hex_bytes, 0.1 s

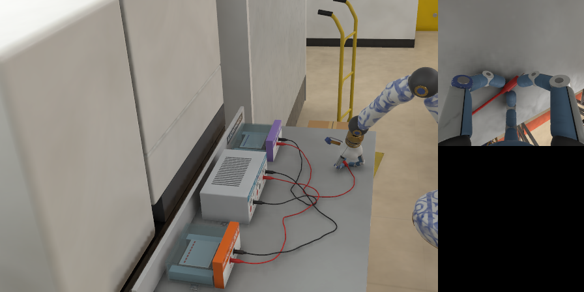R 427 1104 1873, -7 89 45, 79 -23 56, 23, tips 0 -20 132, 17 10 132, -17 10 132. Base. Camera 1109, -3 47 88, 100 7 0

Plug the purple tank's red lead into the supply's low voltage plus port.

802802809800800800E43800800800800800800800800800800800800
